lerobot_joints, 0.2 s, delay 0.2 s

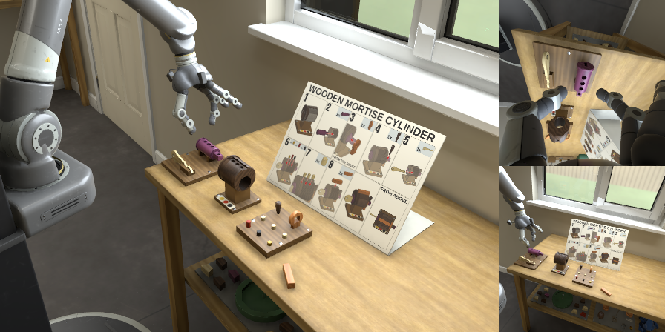R joints -13 22 -10 110 -30 58 4, 560 -24 925, 1 -25 -97, 100 -9 3, 53, tips 0 -39 175, 30 125 157, 0 37 178, -30 125 157. Torso joints 693. Camera -364 -1014 1597, 64 56 -52, 66 -75 0
{"j1.pos": -13.4, "j2.pos": 21.9, "j3.pos": -9.6, "j4.pos": 110.0, "j5.pos": -30.2, "j6.pos": 58.2, "j7.pos": 3.6, "grip.pos": 35, "thumb_x.pos": 0.0, "thumb_y.pos": -39.0, "thumb_z.pos": 175.4, "index_x.pos": 30.3, "index_y.pos": 124.7, "index_z.pos": 156.7, "middle_x.pos": 0.0, "middle_y.pos": 37.2, "middle_z.pos": 177.7, "ring_x.pos": -30.3, "ring_y.pos": 124.7, "ring_z.pos": 156.7, "t1.pos": 693.4}

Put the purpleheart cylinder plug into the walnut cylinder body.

{"j1.pos": -14.8, "j2.pos": 26.5, "j3.pos": -10.8, "j4.pos": 108.2, "j5.pos": -29.1, "j6.pos": 56.1, "j7.pos": 12.8, "grip.pos": 35, "thumb_x.pos": 0.0, "thumb_y.pos": -39.5, "thumb_z.pos": 175.4, "index_x.pos": 30.3, "index_y.pos": 124.6, "index_z.pos": 157.1, "middle_x.pos": 0.0, "middle_y.pos": 37.7, "middle_z.pos": 177.8, "ring_x.pos": -30.3, "ring_y.pos": 124.6, "ring_z.pos": 157.1, "t1.pos": 693.5}
